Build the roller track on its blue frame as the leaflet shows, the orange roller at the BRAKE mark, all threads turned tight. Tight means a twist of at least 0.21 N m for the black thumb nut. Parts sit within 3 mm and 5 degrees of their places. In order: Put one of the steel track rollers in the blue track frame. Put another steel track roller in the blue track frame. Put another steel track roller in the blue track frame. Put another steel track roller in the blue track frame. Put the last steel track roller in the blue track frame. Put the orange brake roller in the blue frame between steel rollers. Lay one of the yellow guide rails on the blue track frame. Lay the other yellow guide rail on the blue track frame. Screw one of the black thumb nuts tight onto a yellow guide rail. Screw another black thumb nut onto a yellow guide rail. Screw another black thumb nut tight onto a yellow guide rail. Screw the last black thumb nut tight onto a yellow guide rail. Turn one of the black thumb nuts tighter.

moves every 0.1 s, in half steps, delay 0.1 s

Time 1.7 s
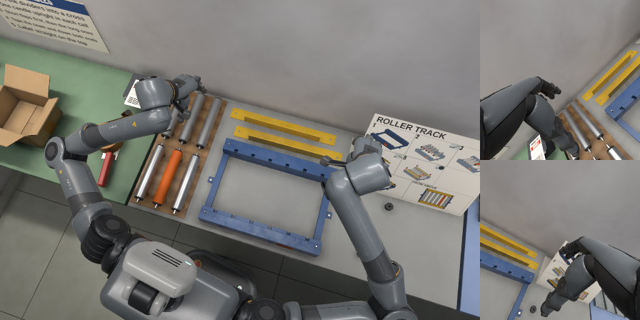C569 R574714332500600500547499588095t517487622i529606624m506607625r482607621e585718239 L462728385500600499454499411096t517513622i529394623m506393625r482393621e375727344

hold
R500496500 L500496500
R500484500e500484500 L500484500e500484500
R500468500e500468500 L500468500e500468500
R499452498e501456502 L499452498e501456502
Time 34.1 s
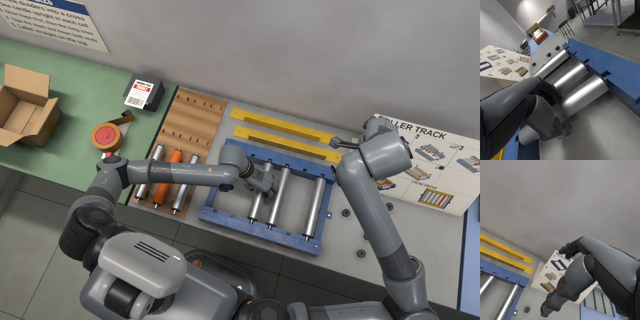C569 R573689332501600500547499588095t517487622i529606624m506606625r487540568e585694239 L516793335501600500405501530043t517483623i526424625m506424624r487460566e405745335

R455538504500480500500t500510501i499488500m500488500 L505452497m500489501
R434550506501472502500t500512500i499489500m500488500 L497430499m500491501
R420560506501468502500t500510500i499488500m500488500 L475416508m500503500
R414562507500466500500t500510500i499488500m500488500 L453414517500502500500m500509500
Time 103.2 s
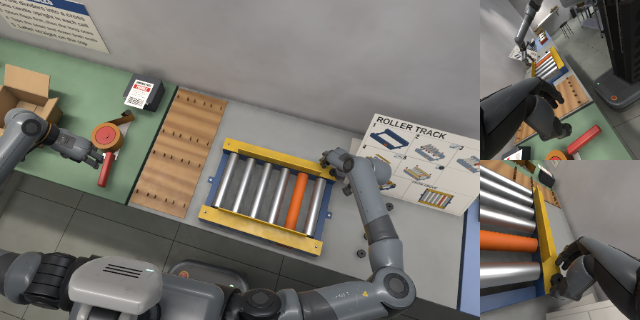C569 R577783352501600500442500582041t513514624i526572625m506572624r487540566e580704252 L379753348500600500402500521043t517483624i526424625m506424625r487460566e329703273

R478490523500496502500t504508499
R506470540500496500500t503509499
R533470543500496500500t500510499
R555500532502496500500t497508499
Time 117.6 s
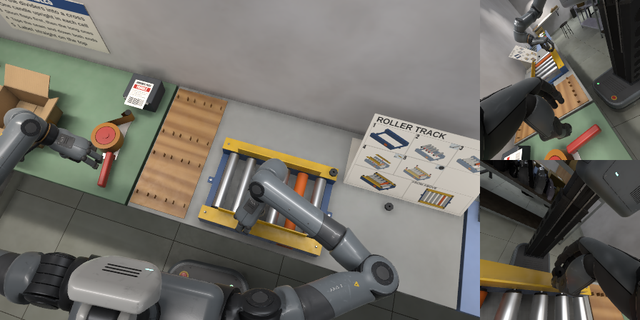C569 R505770305500600500439500421018t517531623i525566624m506566624r486543556e576714259 L378753348500600500402500521043t517483624i526424625m506424625r487460566e329704273

R397500534500464500500
R399502534500464500500
R402508531502464500500
R414518527502470502500
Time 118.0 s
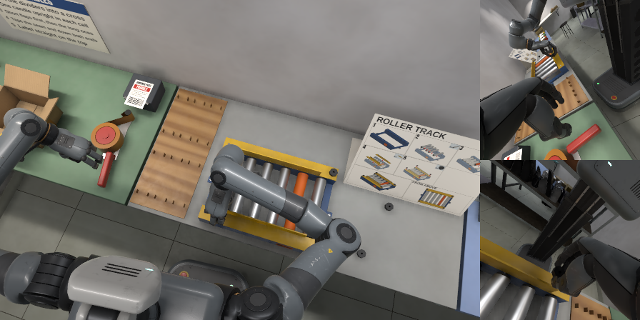C569 R483771313501600500462500407018t517531623i525566624m506566624r486543556e560723282 L378753348500600500402500521043t517483624i526424625m506424625r487460566e329704273

R433528521500476502500
R456528515500482500500
R475522509
R491512504502496502500
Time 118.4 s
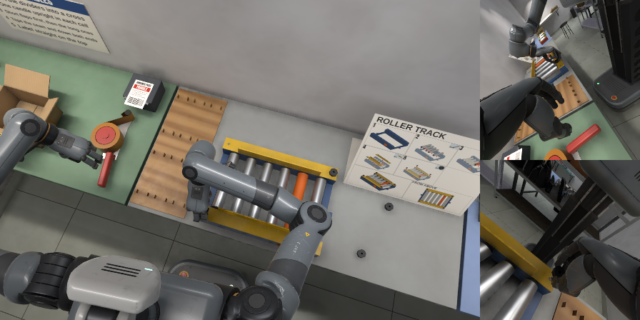C569 R470776317502600500478500402018t517531623i525566624m506566624r486543556e545727294 L378753348500600500402500521043t517483624i526424625m506424625r487460566e329704273

R498506500
R500502498500500500500
hold
hold
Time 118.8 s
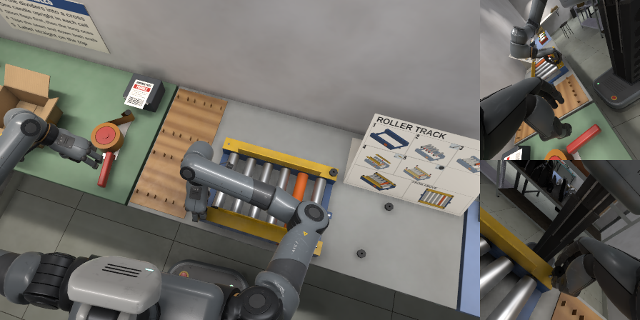C569 R469778317501600500479500402018t517531623i525566624m506566624r486543556e543727295 L378753348500600500402500521043t517483624i526424625m506424625r487460566e329704273

hold
R502504500
R502510500
R504514497
R504514497
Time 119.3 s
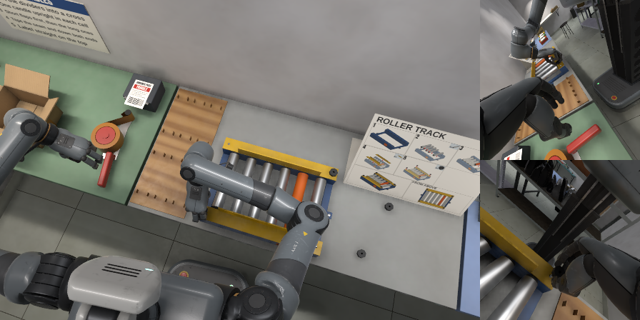C569 R469779318501600500479500402018t517531623i525566624m506566624r486543556e543728295 L378753348500600500402500521043t517483624i526424625m506424625r487460566e329704273

R504512499
R502510500
R500508498
hold
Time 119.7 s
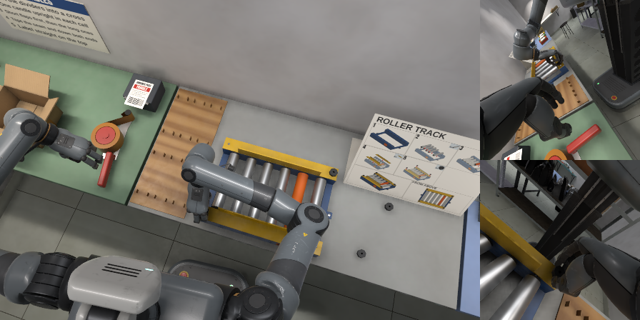C569 R470781317501600500479500402018t517531623i525566624m506566624r486543556e543729294 L378753348500600500402500521043t517483624i526424625m506424625r487460566e329704273

R498504498
R498504498
R500504498
R502504498500504500500
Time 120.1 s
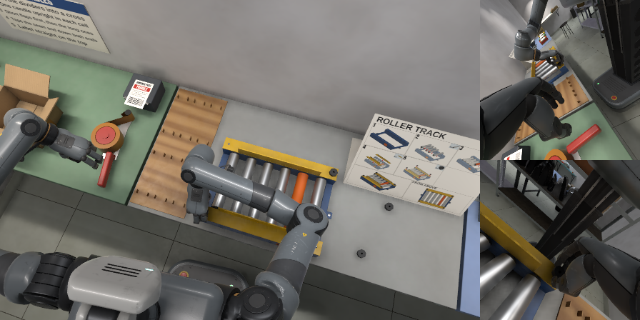C569 R470782317501600500479500402018t517531623i525566624m506566624r486543556e543729294 L378753348500600500402500521043t517483624i526424625m506424625r487460566e329704273

R502504498500524500500
R500502498500550500500
R502500498500572500500
R502500498500582502500e554508445
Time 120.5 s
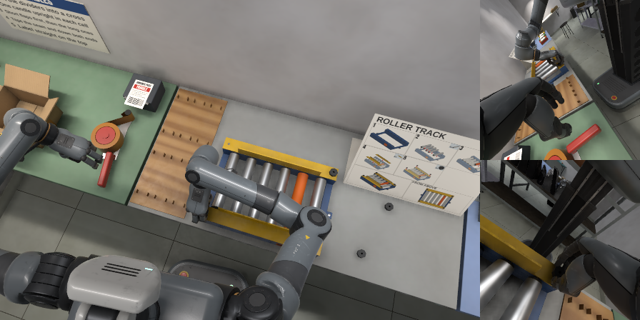C569 R470783317502600500461500408018t517530623i525566624m506566624r486543556e546731291 L378753348500600500402500521043t517483624i526424625m506424625r487460566e329704273

R500500498500578500500
R500500498500564500500
R498496500500536500500
R498492500
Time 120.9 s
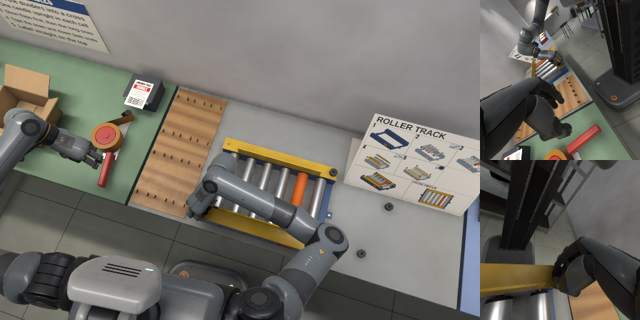C569 R470783317501600499419500441018t516530623i525566624m506566624r486543556e556732280 L378753348500600500402500521043t517483624i526424625m506424625r487460566e329703273

hold
R498494500502500502500
hold
hold
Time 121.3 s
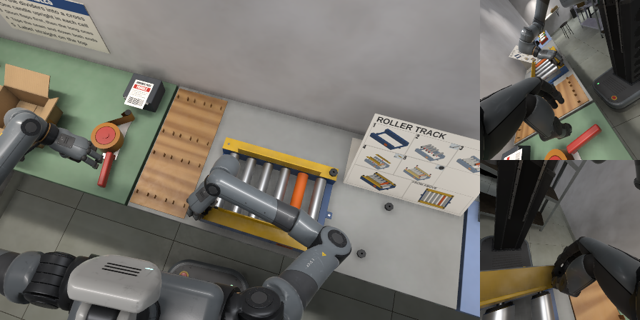C569 R470783317501600499416500445019t517530623i525566624m506566624r486543556e557733279 L378753348500600500402500521043t517483624i526424625m506424625r487460566e329703273

Rt502516495i500493498m500492497
Rt501505498i500497499m500497499
Rt500499500i500501500m500501500
Rt500499500i500501500
Rt500499500i500502500m500502500
Rt500499500i500502500m500503500
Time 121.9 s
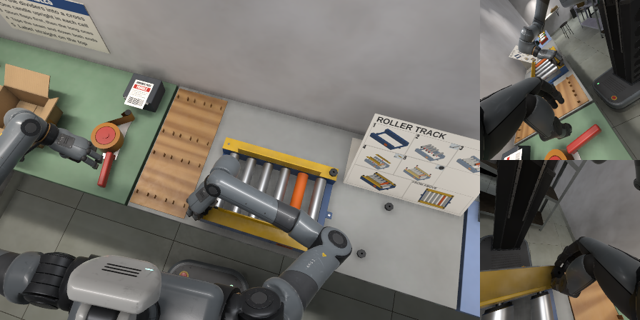C569 R470782317501600500416500445023t517528623i525567624m506567624r486543556e557732279 L378753348500600500402500521043t517483624i526424625m506424625r487460566e329703273

Rt500498500i500503500m500503500
R502500500t500498500m500501500
Ri500501500
Rt500498500m500501500r500498504
R499500494t500497500r500499505
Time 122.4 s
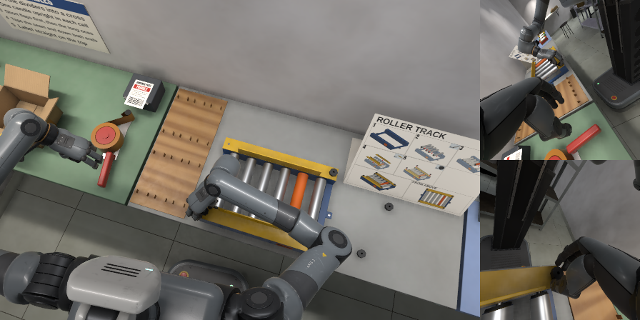C569 R470782317501600500416500445028t517525623i526571625m506570624r486543556e557732279 L378753348500600500402500521043t517483624i526424625m506424625r487460566e329703273

R493500475i500501500r500500506
R485500456500496502500r500499506
R477500456500494502500m500501500
R469500467498494500500r500499503
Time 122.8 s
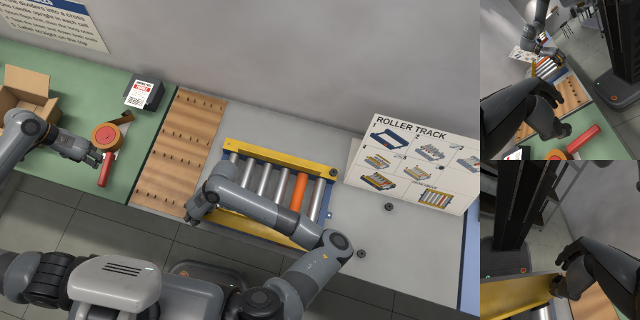C569 R468782311500600500417500444037t516517624i526571625m506571624r487541564e558733277 L378753348500600500402500521043t517483624i526424625m506424625r487460566e329703273

R459500490500494500500t500507500 L498500498
R458500512500494500500t499508500r500500501
R468500533500494502500t495508499
R484502546500492500500
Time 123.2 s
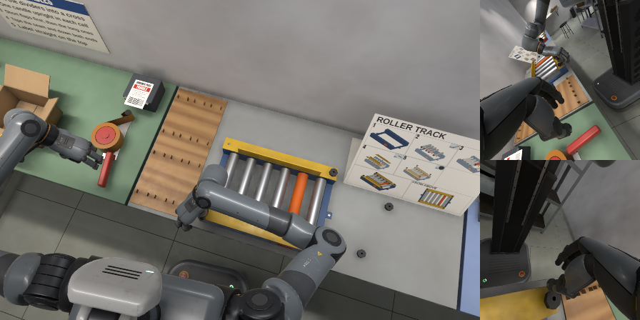C569 R461782309500600500419500441030t521525624i526572625m506572624r487541566e554735280 L378753347500600500402500521043t517483624i526424625m506424625r487460566e329703273

R508502541500492500500t494499500
R526500528t497497500
R540500505500496502500t499496501 L504498499
R540500484500494500500t501496500
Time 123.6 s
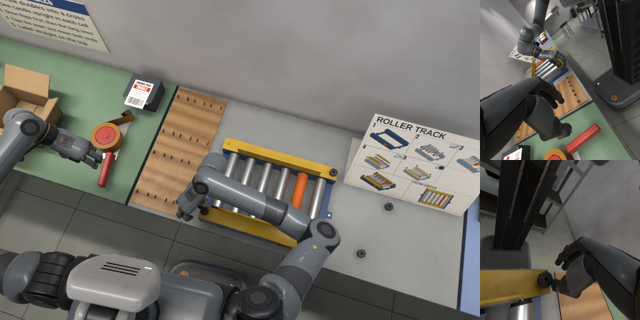C569 R463782317500600500422500438028t514527623i526572625m506572624r487540566e551734284 L378753348500600500402500521043t517483624i526424625m506424625r487460566e329703273

R532502467500494498500t504495501
R520502455500494500500t507499501
R497500454498494500500t508504500
R477500464498494500500t506508500
